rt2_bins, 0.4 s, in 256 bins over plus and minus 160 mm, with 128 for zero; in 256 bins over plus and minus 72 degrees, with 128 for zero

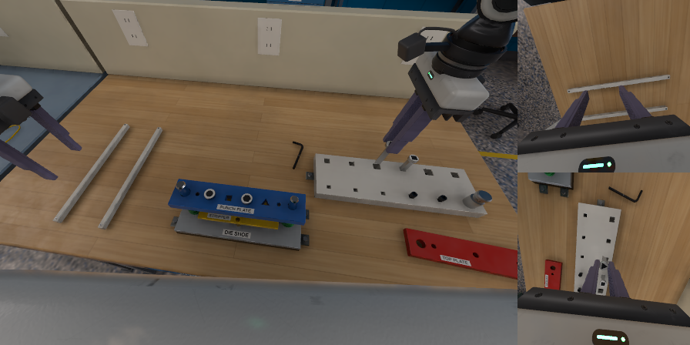R 447 -280 122, 0 0 -100, 99 -11 0, 21. L 400 461 88, 0 0 -100, 99 -10 0, 73. Camera 141 2 447, 56 2 -83, 4 -100 0

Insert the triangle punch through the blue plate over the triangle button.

0 92 198 161 128 128 128 255 128 128 128 128 128 128 110
